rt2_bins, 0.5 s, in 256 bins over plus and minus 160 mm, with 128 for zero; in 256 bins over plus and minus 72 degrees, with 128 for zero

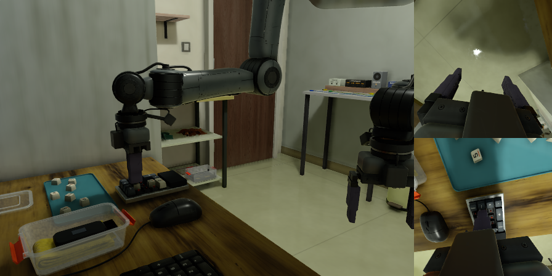R 296 -530 48, 0 0 -100, -71 -70 0, 0. L 321 -11 19, 0 0 -100, 0 -100 0, 94. Base. Camera 910 -208 308, -94 -23 -24, -23 97 -1

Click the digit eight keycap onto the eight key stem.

0 127 129 117 128 128 128 255 128 128 128 128 128 128 0 128 128 128
